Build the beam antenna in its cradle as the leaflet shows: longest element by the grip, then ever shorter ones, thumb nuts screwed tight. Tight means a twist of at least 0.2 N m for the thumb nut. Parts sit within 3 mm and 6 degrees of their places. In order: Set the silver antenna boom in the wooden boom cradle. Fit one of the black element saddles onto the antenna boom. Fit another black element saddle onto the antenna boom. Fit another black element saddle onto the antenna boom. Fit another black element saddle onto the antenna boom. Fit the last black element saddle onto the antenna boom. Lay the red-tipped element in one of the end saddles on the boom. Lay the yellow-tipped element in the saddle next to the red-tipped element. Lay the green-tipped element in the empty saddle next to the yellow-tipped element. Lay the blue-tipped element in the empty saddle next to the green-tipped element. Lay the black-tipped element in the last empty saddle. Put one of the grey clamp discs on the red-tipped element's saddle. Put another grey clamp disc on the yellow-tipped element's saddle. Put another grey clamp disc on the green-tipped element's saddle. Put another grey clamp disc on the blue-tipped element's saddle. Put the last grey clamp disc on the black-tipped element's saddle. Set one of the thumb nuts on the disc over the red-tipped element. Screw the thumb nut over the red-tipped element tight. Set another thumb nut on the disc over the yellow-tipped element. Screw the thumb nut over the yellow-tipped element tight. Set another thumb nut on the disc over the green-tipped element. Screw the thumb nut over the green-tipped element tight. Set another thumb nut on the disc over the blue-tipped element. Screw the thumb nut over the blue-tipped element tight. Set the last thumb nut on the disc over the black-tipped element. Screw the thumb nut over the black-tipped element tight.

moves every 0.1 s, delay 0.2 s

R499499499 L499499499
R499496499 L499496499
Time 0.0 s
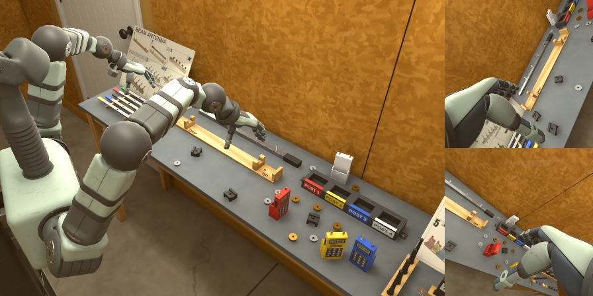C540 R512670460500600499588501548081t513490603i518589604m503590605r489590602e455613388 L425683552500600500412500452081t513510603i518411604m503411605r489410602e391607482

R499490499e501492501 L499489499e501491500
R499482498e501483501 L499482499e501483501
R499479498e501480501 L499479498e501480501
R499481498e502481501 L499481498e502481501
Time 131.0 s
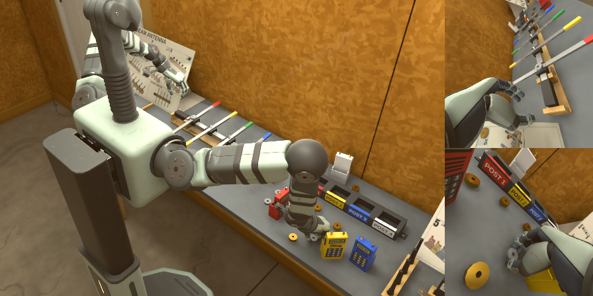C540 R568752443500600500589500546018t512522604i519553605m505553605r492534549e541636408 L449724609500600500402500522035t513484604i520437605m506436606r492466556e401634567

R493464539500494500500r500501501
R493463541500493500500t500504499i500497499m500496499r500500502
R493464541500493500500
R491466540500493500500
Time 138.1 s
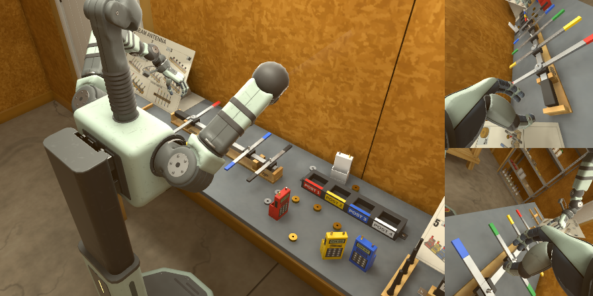C540 R511716520499600501405499532034t513516605i520562605m505563606r492534555e528623460 L449724609500600500402500522035t513484604i520437605m506436606r492466556e401634567

R526510454499467499500
R525520456499469499500
R523530461499473499500
R520537465499475499500
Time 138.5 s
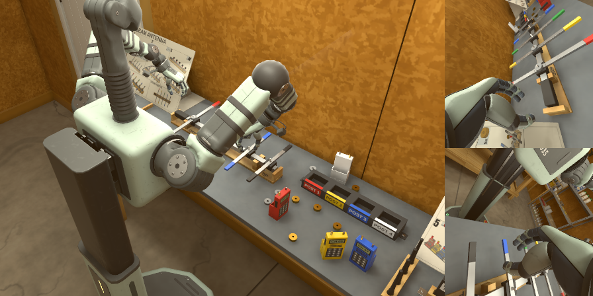C540 R523720500500600501401500483034t513516605i520562605m505563606r492534555e525622462 L449724609500600500402500522035t513484604i520437605m506436606r492466556e401634567

R519539467499477500500
R517538469500479500500
R514530474500482499500
R510521481500487499500
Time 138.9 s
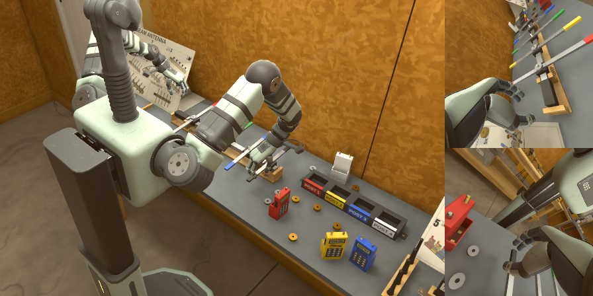C540 R530735488499600500412499453033t513516605i520562605m505563606r492534555e523631474 L449724609500600500402500522035t513484604i520437605m506436606r492466556e401634567

R504510490500494499500
R501503496
hold
R500500499500500500500
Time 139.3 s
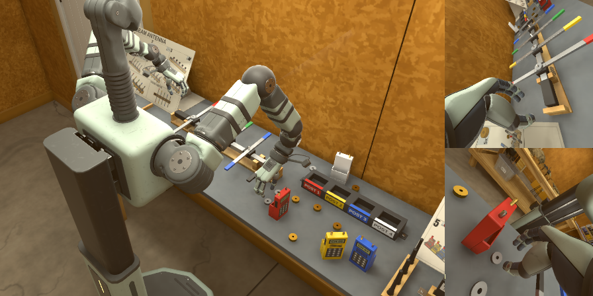C540 R534743481500600500420500440033t513516605i520562605m505563606r492534555e521635478 L449724609500600500402500522035t513484604i520437605m506436606r492466556e401634567

R500501499
R501510498
R502520497501500500500
R503522497
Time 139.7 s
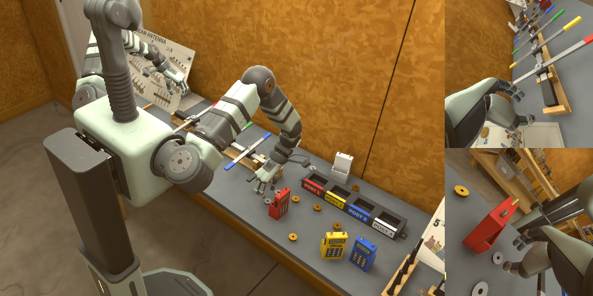C540 R534746481500600500420500440033t513516605i520562605m505563606r492534555e522637479 L449724609500600500402500522035t513484604i520437605m506436606r492466556e401634567

R502519498
R500514498
R499510498t500502500i500498500m500497500
R499506499t500505500i500495500m500494500
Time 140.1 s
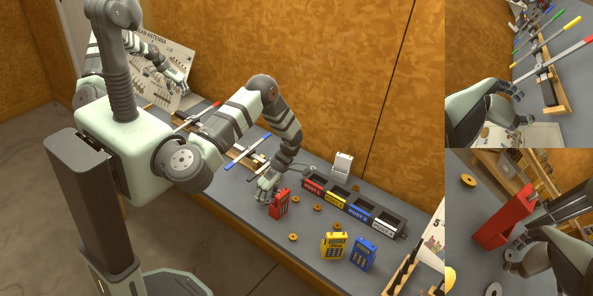C540 R535753481500600500420500440033t513516605i520562605m505563606r492534555e524644480 L449724609500600500402500522035t513484604i520437605m506436606r492466556e401634567

R500502499t500505500i500495500
Rt500505500i499494500m500494500
R502503500t500506499i499496499m500496499
Rt501518494i498489497m500491496r500500498
